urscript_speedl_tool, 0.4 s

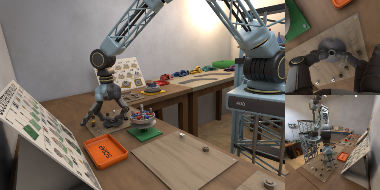R -164 299 717, 0 100 0, -100 0 -4, 17, tips 0 -23 158, 30 124 157, 0 17 160, -30 123 158. Base. Camera 321, -2 26 97, 100 9 0

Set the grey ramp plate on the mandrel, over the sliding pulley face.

speedl(in_tool([0.003, -0.004, -0.044, 0.00, 0.00, 0.00]), a=5)
rq_move(252)
set_thumb([0.000, 0.006, -0.003])
set_index([0.000, -0.028, 0.020])
set_middle([0.000, -0.011, -0.004])
set_ring([0.000, -0.023, 0.018])
set_base([0.000, 0.000, 0.000])
